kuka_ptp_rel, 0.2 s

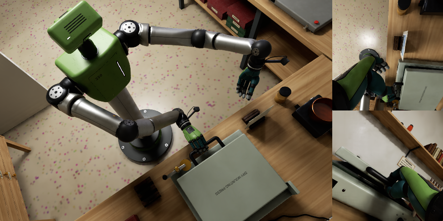R joints 89 -10 -133 77 -164 98 -48, 653 48 111, 78 -23 -58, 56 -16 81, 0, tips 15 47 122, 21 56 124, 4 53 124, -13 55 121, -27 64 110. L joints 78 38 -40 56 76 -108 130, 679 323 280, 34 -78 -53, 29 -45 85, 54, tips 15 -12 124, 21 -82 125, 4 -81 125, -13 -82 122, -28 -84 110. Camera 788 -191 1199, -35 23 -91, 75 65 -13

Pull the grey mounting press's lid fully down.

R: PTP_REL {A1 -1.63, A2 -1.14, A3 -1.93, A4 -2.02, A5 -0.05, A6 -0.19, A7 1.61}
L: GRIP(54.6)
